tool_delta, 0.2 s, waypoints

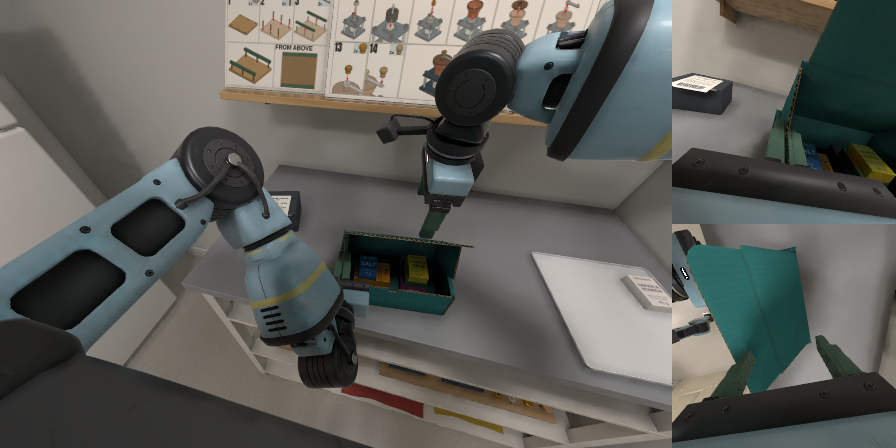R 155 265 316, 4 98 18, 17 -18 97, 85. L 18 411 325, 14 5 99, 99 -2 -14, 2. Base. Head 14 44. Camera 514, 0 69 72, 100 0 0

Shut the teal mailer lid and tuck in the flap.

R500483514500500500500 L499500500500499500498 B500500500 E499500
